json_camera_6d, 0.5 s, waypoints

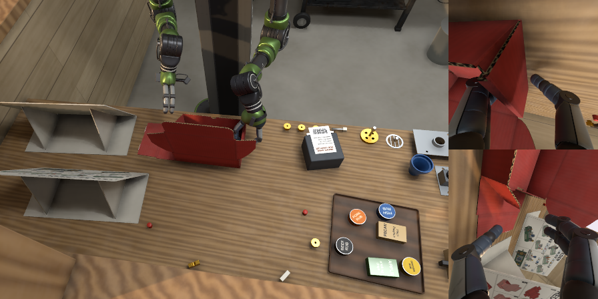R -218 -152 1195, -4 100 8, 31 9 -95, 69, tips 0 -44 145, 12 43 147, -12 42 146. L 76 -26 1199, -27 78 56, 93 36 -5, 23, tips 0 21 146, 12 -20 147, -12 -20 146. Base. Camera 1057, -4 -51 -86
{"right": {"position": [-0.218, -0.152, 1.195], "rotation": [0.952, 0.012, 0.307, 0.305, 0.089, -0.948], "gripper": 0.069, "thumb": [0.000, -0.044, 0.145], "index": [0.012, 0.043, 0.147], "middle": [-0.012, 0.042, 0.146]}, "left": {"position": [0.076, -0.026, 1.199], "rotation": [0.240, -0.511, 0.825, 0.933, 0.357, -0.050], "gripper": 0.023, "thumb": [0.000, 0.021, 0.146], "index": [0.012, -0.020, 0.147], "middle": [-0.012, -0.020, 0.146]}, "base": [0.000, 0.000, 0.000]}

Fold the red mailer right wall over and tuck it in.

{"right": {"position": [-0.221, -0.131, 1.241], "rotation": [0.988, 0.107, -0.110, -0.136, 0.288, -0.948], "gripper": 0.069, "thumb": [0.000, -0.043, 0.146], "index": [0.012, 0.043, 0.146], "middle": [-0.012, 0.043, 0.146]}, "left": {"position": [0.076, -0.025, 1.199], "rotation": [0.238, -0.515, 0.823, 0.932, 0.359, -0.045], "gripper": 0.024, "thumb": [0.000, 0.021, 0.146], "index": [0.012, -0.020, 0.147], "middle": [-0.012, -0.020, 0.147]}, "base": [0.000, 0.000, -0.001]}
